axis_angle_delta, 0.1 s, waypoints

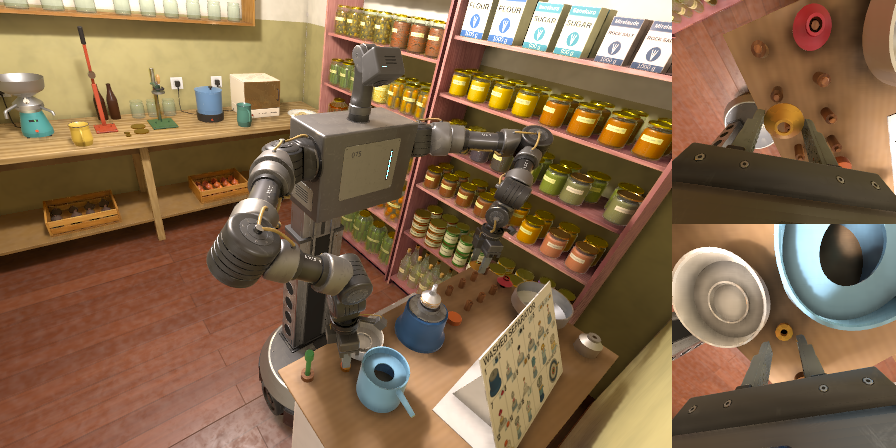R 425 -267 915, 4 9 -99, 90 -43 0, 35. L 398 341 952, 0 0 -100, 85 -53 0, 53. Base. Camera 817 -680 1685, -64 54 -55, 59 80 11

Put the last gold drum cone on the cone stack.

right position: 0.1 -0.1 0.0; rotation: 0.08 1.00 -0.04 0.1
left position: 1.4 -4.1 3.6; rotation: 0.27 0.96 0.06 0.2; gripper: 5.1
base: 0.0 0.0 0.0
